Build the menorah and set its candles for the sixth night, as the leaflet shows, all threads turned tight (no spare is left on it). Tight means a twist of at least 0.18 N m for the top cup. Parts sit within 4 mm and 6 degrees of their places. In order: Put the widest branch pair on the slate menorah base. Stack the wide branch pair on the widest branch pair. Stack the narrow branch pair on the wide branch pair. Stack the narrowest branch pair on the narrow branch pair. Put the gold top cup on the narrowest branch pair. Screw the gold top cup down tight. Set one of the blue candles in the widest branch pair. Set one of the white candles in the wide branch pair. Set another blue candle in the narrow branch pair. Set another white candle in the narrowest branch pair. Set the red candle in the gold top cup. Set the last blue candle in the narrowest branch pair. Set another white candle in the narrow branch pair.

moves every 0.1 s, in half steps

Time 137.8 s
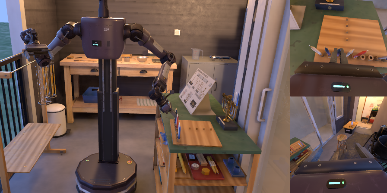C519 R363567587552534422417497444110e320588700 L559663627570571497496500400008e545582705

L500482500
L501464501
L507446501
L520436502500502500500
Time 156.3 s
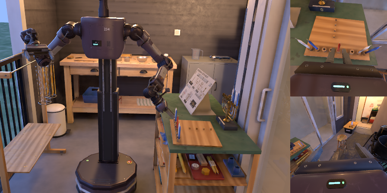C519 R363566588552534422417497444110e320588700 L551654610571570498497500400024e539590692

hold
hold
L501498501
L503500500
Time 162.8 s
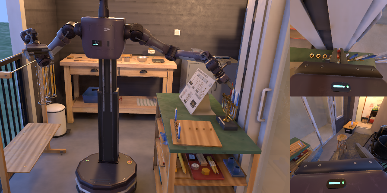C519 R364566587552534422417497444110e320588700 L648615642571570502503500400008e551571707

L497500503
L497498503
hold
L497498503500500500512
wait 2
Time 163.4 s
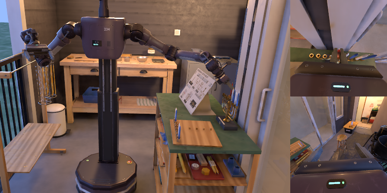C519 R364566587552534422417497444110e320588700 L648616642571570502503500400009e551571707

hold
hold
hold
L496494501
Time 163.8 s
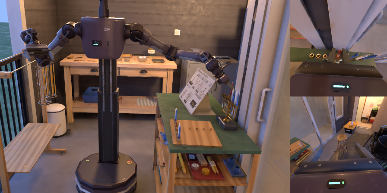C519 R364566587552534422417497444110e320588700 L648616642571570502503500400020e551572707

L486482500
L473470499
L458456501499502501500
L443450501499502501504
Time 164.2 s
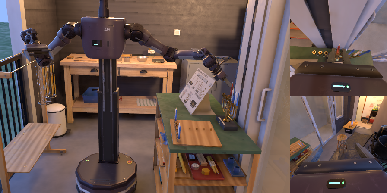C519 R364566587552534422417497444110e320588700 L642610642571570501502500400020e549574709

L425472500
L411500497501502501500
L404524496e455552515
L404538496e454544522
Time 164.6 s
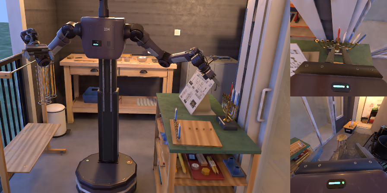C519 R363567587552534422417497444110e320588700 L624609641571571500501500400024e541584712

L405544498500502500500e458530529
L407544496e467520529
L407544496e471512530
L407544496500502503500e479504527
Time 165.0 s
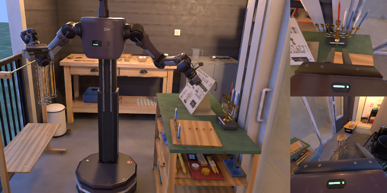C519 R363566588552534422417497444110e320588700 L603619639571570500500500400024e533589719

L407546496e486498526
L409546496e495492523
L408546497499502501500e503486520
L408542497e512484511
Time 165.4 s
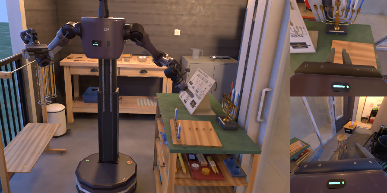C519 R363567587552534422417497444110e320588700 L580630638570571498498500400024e533587725

L408544497501502501500e514486500
L409544496501502501500
L408546495
L412548496500502503500
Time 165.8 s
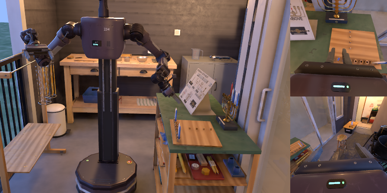C519 R363567587552534422417497444110e320588700 L560640637570572498497500400024e537583723

L428556494
L449564495
L482556499
L504540501
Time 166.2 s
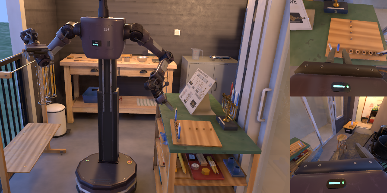C519 R363567587552534422417497444110e320588700 L551651635570572498496500400024e542582714

L507520504
hold
hold
hold
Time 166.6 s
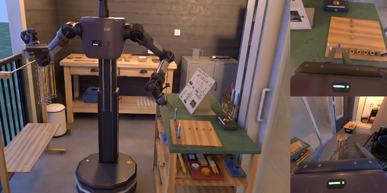C519 R363566588552534422417497444110e320588700 L552654636569572498496500400024e544581713

L500500500
L500500500
L504504501
L513512501
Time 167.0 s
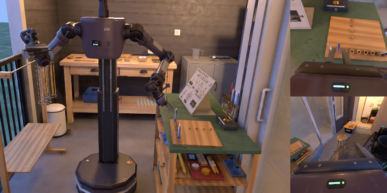C519 R363567587552534422417497444110e320588700 L553655636569572498496500400024e544581713

L521522501
L527530501
L527530501
L523522500
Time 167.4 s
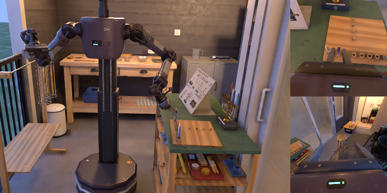C519 R363567587552534422417497444110e320588700 L558661635569572498496500400024e547578709

L513512501
L504504501
L500500503
hold
L500498503500502500484
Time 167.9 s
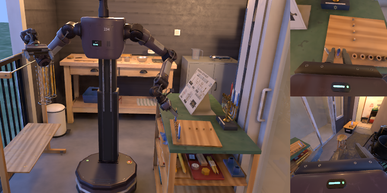C519 R363567588552534422417497444110e320588700 L559663635569572498496500400024e547577708

hold
hold
hold
hold
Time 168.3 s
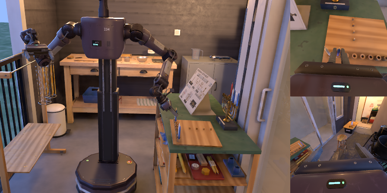C519 R363567587552534422417497444110e320588700 L559662635569572497495500400008e548577708

hold
L499490501
L499474501
L503456503500498500500
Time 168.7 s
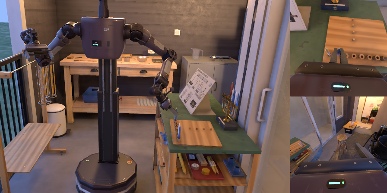C519 R363567587552534422417497444110e320588700 L559660635569572497495501400008e547577710

L510440504
L534436508
L564440512499498499500
L585448515
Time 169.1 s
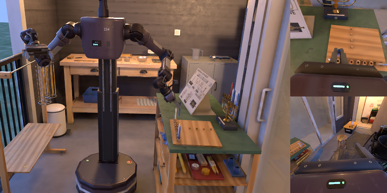C519 R363567588552534422417497444110e320588700 L565648636569572498496500400008e543579719

L592456517500498500500
L595458517
L594458515500498500500
L592456517500496500500
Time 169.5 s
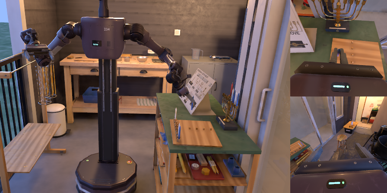C519 R363567587552534422417497444110e320588700 L588638640569573499498500400008e541578724

L592456517
L592456517
L592456517500498497500
L594458518
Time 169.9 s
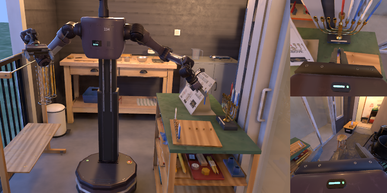C519 R363567587552534422417497444110e320588700 L609628643569573500500500400008e543576723

L594458518500498500500
L592456517500498500500
L592454514
L589458514499498499500
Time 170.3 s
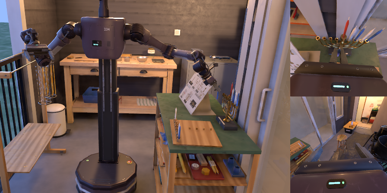C519 R364566587552534422417497444110e320588700 L630619647569573501501500400008e549570718

L585462515
L570474514500498500500
L547492512
L524504507
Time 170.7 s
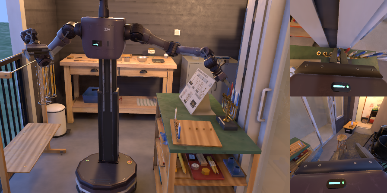C519 R364566587552534422417497444110e320588700 L646615649568573502502500400008e553564713

L507510504
L497508503
L497504503
hold
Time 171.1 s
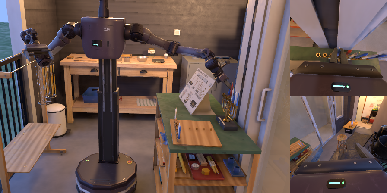C519 R364566587552534422417497444110e320588700 L647617649568573502502500400008e554564713

hold
hold
L496500501500500497500
L493504502
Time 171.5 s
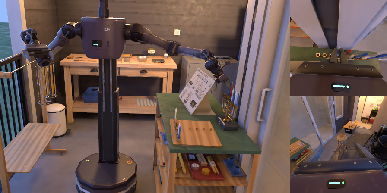C519 R364567587552534422417497444110e320588700 L647617649569572502502500400008e554564713

L494512503499500499500
L497518503
L500522503
L499520501
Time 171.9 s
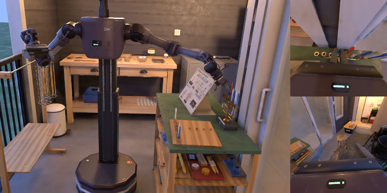C519 R364566588552534422417497444110e320588700 L647622649569572502502500400008e553564713

L497510500
hold
L497500503
hold
L497500503500500500512
hold
